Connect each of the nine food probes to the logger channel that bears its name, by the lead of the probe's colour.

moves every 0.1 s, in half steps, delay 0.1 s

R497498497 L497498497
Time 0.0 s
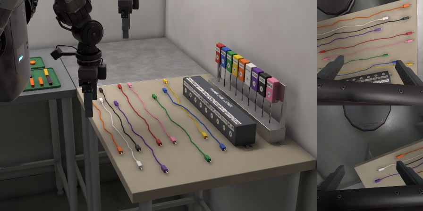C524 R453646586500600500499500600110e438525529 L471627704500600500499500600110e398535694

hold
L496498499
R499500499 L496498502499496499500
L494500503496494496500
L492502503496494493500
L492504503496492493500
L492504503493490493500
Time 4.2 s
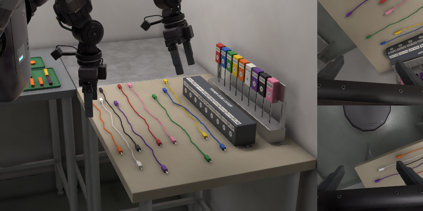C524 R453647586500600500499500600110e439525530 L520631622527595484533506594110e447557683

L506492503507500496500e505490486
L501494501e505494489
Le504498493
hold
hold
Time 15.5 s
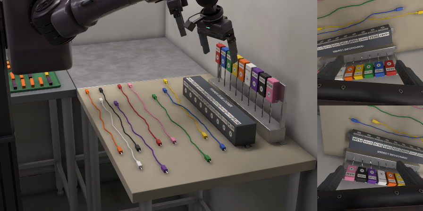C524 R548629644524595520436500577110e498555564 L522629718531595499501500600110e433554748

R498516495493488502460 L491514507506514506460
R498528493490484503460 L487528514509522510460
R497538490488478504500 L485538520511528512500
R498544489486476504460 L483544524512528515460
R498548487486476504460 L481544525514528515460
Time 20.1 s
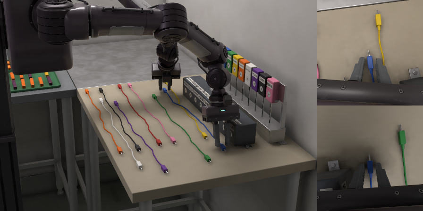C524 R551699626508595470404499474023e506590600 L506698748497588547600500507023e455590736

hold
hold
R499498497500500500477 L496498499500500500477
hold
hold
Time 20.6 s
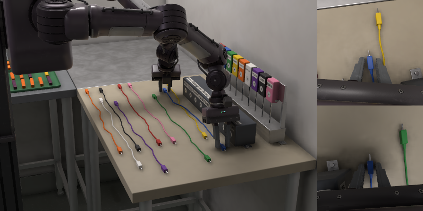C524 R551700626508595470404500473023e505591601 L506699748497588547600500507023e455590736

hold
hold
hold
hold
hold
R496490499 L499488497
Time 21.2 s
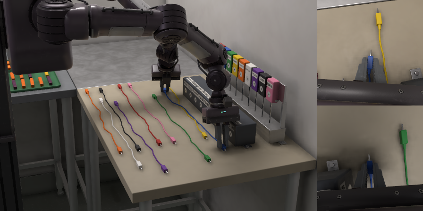C524 R551700626508595470404499473011e505591601 L506699748497588547600500507011e455590736

R494478500501498498500 L499478496500502500500
R487464508501490498500 L500460494500510500500
R481454517500480500500 L503446491500518500500
R473452522499472502500 L507438487500522500500
R467456529500466500500 L507438486500526500500
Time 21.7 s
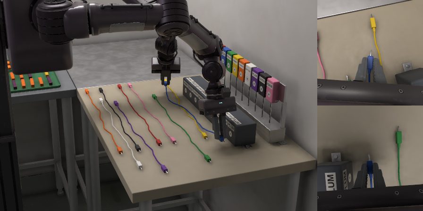C524 R549691629511595471407500463011e506585598 L507690747501588547600500497011e453585739

R463462534500464500500 L510438482500528500500
R460468535500464500500 L512438479500528500500
R458472536500466500500 L512438477500528500500
R460472537500466500500 L512438477500528500500e489460502
R459476539500464500500 L515440476500528500500e490460499
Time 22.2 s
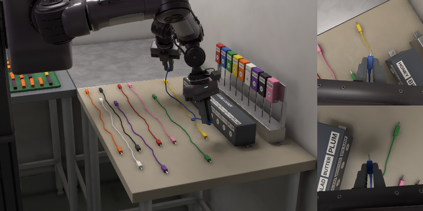C524 R538682639521595477425500434011e506575597 L511673741514588545596500471011e448573743

R460478541499466502500e492478523 L517442476500528500500
R463480546499466502500e491480526 L522444474500528500500
R464482549502464501500e491484525 L526446473500528500500
R469488553502464501500 L533452471500528500500
R475492555500466500500 L542456470500528500500
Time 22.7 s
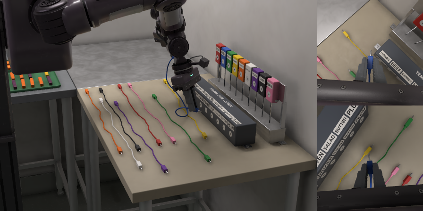C524 R528677652527595485451500413011e504569601 L517657735525588539584500446011e444563743

R483498560500466500500 L550468471500528500500
R491504561503464499500 L556480473500530500500
R498512559503464499500 L561494477500530500500
R505520557500464500500 L562502481501528498500
R509530552500466500500 L560512485501528498500e524528485
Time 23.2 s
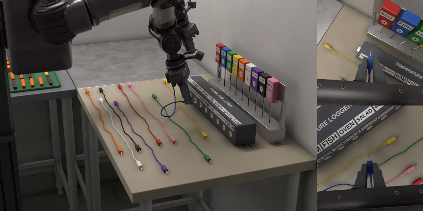C524 R526678669530595495483500401011e501569611 L533652728535589531566500425011e448561739

R512536544502466501500 L556520490500528500500e523538489
R513538534502464501500 L551526494500528500500
R514538526501464498500e502538505 L543526498501528498500
R512536515501466498500e509546493 L532524499501528498500
R508528507502468501500e509536486 L523520500498526499500e506526502
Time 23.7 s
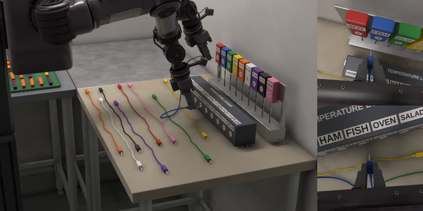C524 R530689680530595505517500402011e500577617 L547659727542588521544500410011e453568736

R506518502502476501500e506526489 L515514501498520499500e505526504
R502510501500488500500e504520495 L506508500500510500500e504524501
Re501512498 L501502498501504498500
R499500497
R499498497501500498500
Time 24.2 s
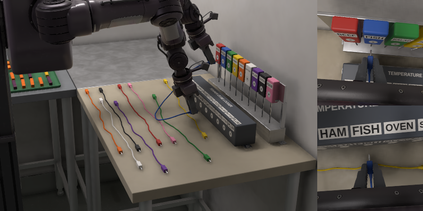C524 R531693681529595510532500405011e501582614 L551662727545588515532500405011e453572737

hold
hold
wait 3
L499496496
hold
hold
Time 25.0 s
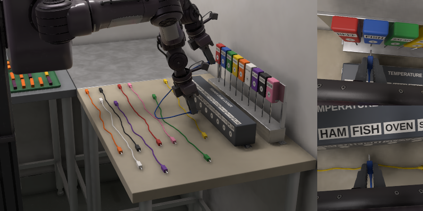C524 R531693681530595510532500405011e501582614 L551662727545588515532500405011e453572737

hold
R504498499 L503498499
R511498500 L509498499
R513500500e503524499 L513498500
R514500503e503526499 L514498503
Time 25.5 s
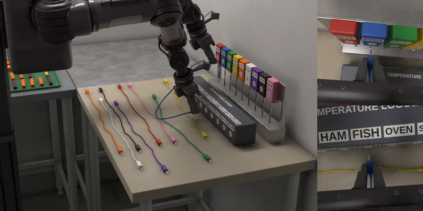C524 R533693681530595510532500405011e501583614 L553662727545588515532500405011e454573736

R514498503e499522504 L516498503
R516496503e499520504 L514498503
R520498505e497524508 L518496504
R525498507 L525498509
R537498511 L534498512
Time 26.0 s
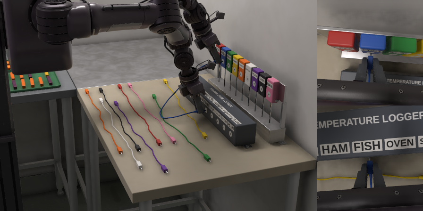C524 R537693683529595510532500405011e502588614 L557662729544589514532500405011e456574733

R545498511 L538498513
R543500511 L534498512
R533500509 L530498511
R512500502 L511500504
R491500495 L494500498
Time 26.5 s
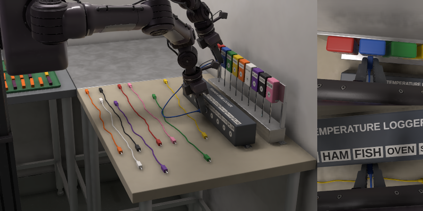C524 R539693683527596509532499405011e499591617 L559662729542589514532500405011e460578727

L492498497
R495498496500500500500 L498498499
hold
hold
L497498497500500500500 B500500500
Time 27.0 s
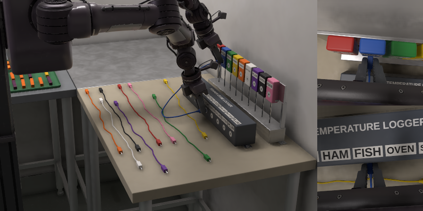C524 R539693683529595510532500405011e501589614 L559662729544589514532500405011e458575732

hold
hold
R499498496
R499498496500500500512 L497498497500500500512
hold
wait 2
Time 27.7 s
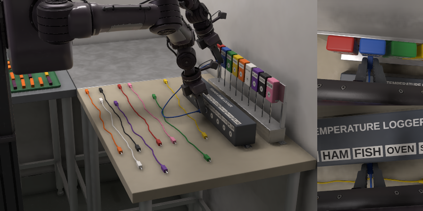C524 R539693683529595510532500405011e502589614 L559662729544589514532499405011e457575732

hold
hold
L498496499
R494494498 L496490501
R492486497 L492482499503500499500
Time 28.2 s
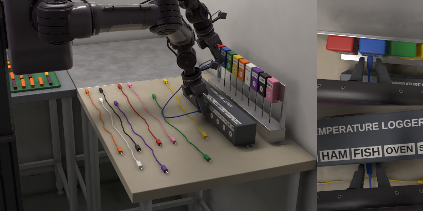C524 R539693683529595510532500405023e502589614 L559662729544589514532499405023e457575732

R491474495500502500500 L483466500503496499500
R488464492501506498500 L472452501500492500500
R488458487499516497500 L459452509500484500500
R487456483499526497500 L448460520500472500500
R488458481499532496500 L442474526500466500500
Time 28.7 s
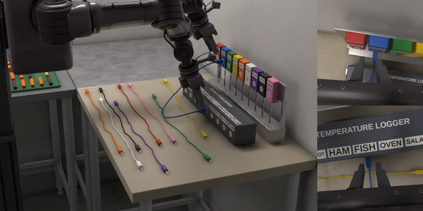C524 R537685681531595507524499403023e503584612 L551652731543588519541500409023e453569736

R489458477498534495500 L439490534500464500500
R488462473497534497500 L442502539499464502500
R490464469498532495500 L445508542499464502500
R492468461498532495500 L447516543500464500500
R494474456499534496500e499480496 L449522544500466500500
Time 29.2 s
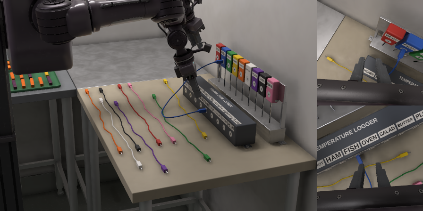C524 R534674675536593495492497400023e503580611 L536651742534588532569500428023e446567743

R498484451499534496500e498476499 L454524546502466501500
R503492448497534497500e497482503 L456526548502464501500
R507500450497532497500e497488503 L456528546500464500500
R508506452498532495500e496490505 L458528547500464500500e502512501
R510514455499534496500e497496509 L459530545500464500500e507516498
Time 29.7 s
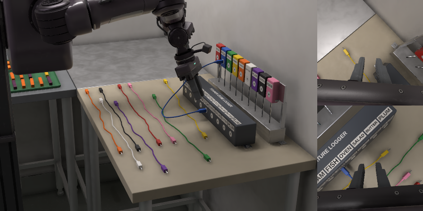C524 R535672662536592482461497408023e503574610 L524659755521588542589499455023e443571747

R509522456499534496500e498510512 L460532543500466500500
R507528462498532495500 L460536543502466501500
R503534467497532497500 L460538541502464501500
R503538473499532497500 L464540536500464500500
R501540479499532496500 L465542532500464500500
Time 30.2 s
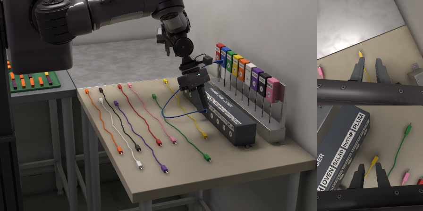C524 R537678653532590470436497423023e502577612 L514668767508588547599500484023e443576749

R500534483498532495500e489536532 L471538524500466500500
R496528486498532495500e484526539 L475534517500466500500
R496518492499526496500e486520533 L484524509500474500500
R498510495501516498500 L489514502500484500500
L494504498500492500500
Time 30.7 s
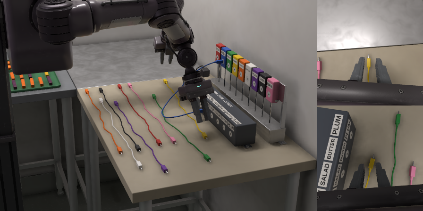C524 R538688649525588460416500446023e500585618 L507679774492589546598500517023e446584746

R498500495500502500500
hold
hold
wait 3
R499498496
hold
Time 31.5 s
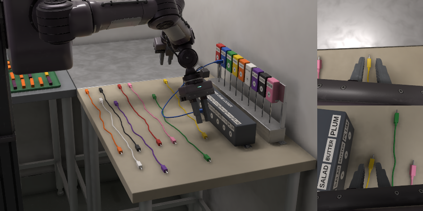C524 R538688649524588460415500448023e499586619 L507679774491589546598500519023e447585746

hold
R498506493 L497508497502498501500
R500512489500502500500 L498522495502496501500
R502520488500504500500 L500538494500496500500
R502526488500506500500 L500548494500494500500
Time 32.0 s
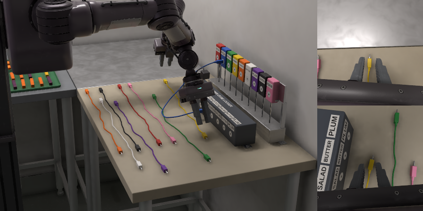C524 R538689648524588460414500448023e500587619 L507682774490588546598500521023e448587744

R500530489500506500500 L498552495500494500500
R498528493501506498500 L497550497
R498524495501506498500 L496540499501498498500
R497518497 L497532497
R497512497 L497520497
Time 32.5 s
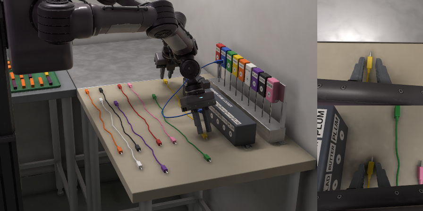C524 R539697646522588458411500454023e498593620 L507696774488588545597500525023e452596740

R499506497 L497512497
R499502496500502500500
hold
hold
R497498497500500500477 L497496497500500500477
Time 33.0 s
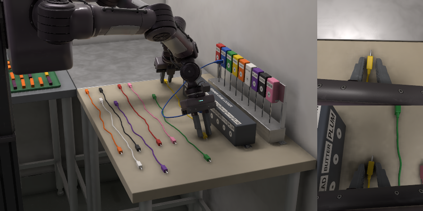C524 R539699646521588458411500455023e498595621 L508699773489588545597500525023e452599738

hold
hold
hold
hold
hold
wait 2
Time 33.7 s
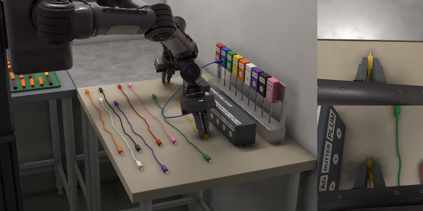C524 R539699646521588458411500455011e497595621 L508699773489588545597500525011e452598738

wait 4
R491486495 L489488494
R481472493502498501500 L480478491500502500500
R460458488503490499500 L465466486500510500500
R436454482503480499500 L450460480500520500500e457456551
R419462478503472499500 L439462474500528500500e443456554
